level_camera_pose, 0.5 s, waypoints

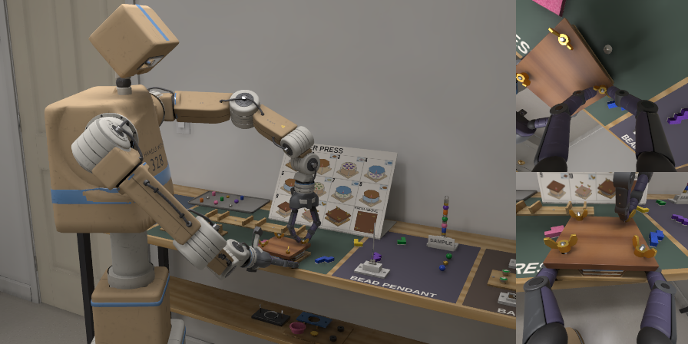R 50 681 1547, 54 38 76, 81 0 -58, 118, tips 0 -68 146, 0 67 147. L 134 629 1592, -1 100 1, 93 1 38, 15, tips 0 16 146, 0 -16 147. Base. Camera 692, 0 26 97, 100 1 0
R512670637554538576581500442118t500500500i500500500 L534657648499600501593501538015t500500500i500500500 B500500500

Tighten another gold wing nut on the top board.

R512670637553538576582500442103t500522504i500464503 L534657648500600500569500428014t500499500
